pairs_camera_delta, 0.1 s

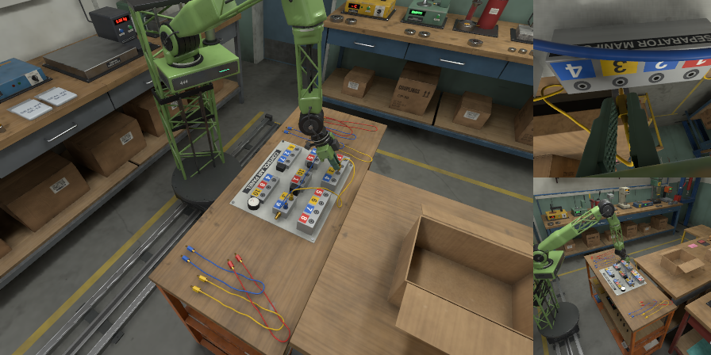R 286 -38 1128, 52 69 50, 30 -69 66, 13. Base. Camera 883, 0 -68 -73

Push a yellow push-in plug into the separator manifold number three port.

position x=+0 y=+3 z=+4 rotation rx=-0.1 ry=+0.0 rz=+0.0 grip=-13 | base forward=+0 left=+0 turn_left=+0.0
